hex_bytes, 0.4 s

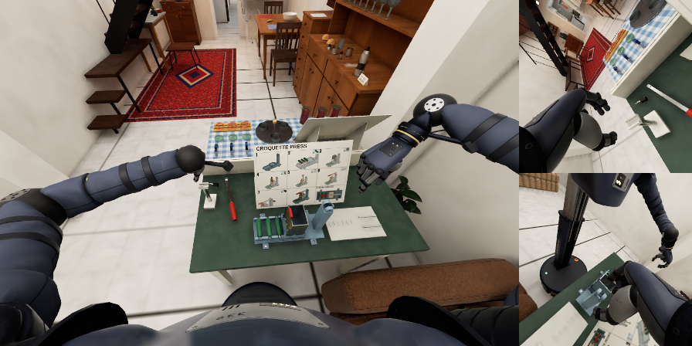R 321 413 282, 2 99 -13, -91 -4 -42, 31, tips 15 15 124, 15 79 126, 6 43 74, -10 40 66, -21 39 59. L -236 515 409, -33 95 -1, 8 2 -100, 42, tips 15 -18 124, 24 -75 125, 6 -75 125, -10 -40 66, -21 -39 60. Base. Head -1 52. Camera 1526, 0 78 62, 100 0 0

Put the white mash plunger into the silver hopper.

8067FB8087F77FD80DAB98008008008008008008008008008008008008008008008EA7F19F27F96ED8918FE800800800800800800800800800800800800800800800800800800800800
